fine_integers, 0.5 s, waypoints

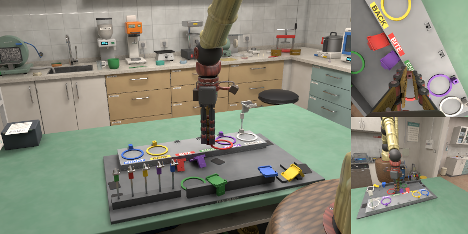R 656 -111 81, -1 0 -100, 78 -63 -1, 12. Base. Camera -114 394 483, 84 -42 -34, -46 -89 -3
65612,-11144,8132,-28296,-13501,187,1211,0,0,0

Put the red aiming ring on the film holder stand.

71892,-7757,8704,-31105,-4182,60,906,28,63,-6
